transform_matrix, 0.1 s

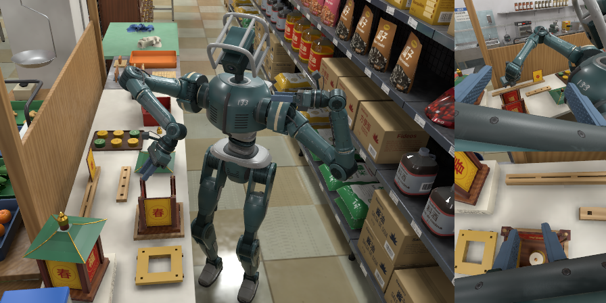R 509 -161 244, 48 -42 -77, -67 -75 -1, 34. L 236 234 548, 24 -97 -7, -93 -20 -32, 110. Base. Camera 1482 619 1154, -76 -35 -55, -43 90 4
right matrix: 0.574 -0.665 0.477 0.509 -0.517 -0.747 -0.419 -0.161 0.635 -0.006 -0.773 0.244; gripper: 0.034
left matrix: -0.295 -0.926 0.237 0.236 -0.140 -0.204 -0.969 0.234 0.945 -0.319 -0.069 0.548; gripper: 0.110
base: 0.000 0.000 0.000

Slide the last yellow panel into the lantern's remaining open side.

right matrix: 0.652 -0.540 0.532 0.491 -0.425 -0.841 -0.334 -0.208 0.628 -0.009 -0.778 0.259
left matrix: -0.295 -0.925 0.237 0.236 -0.141 -0.204 -0.969 0.233 0.945 -0.319 -0.070 0.548
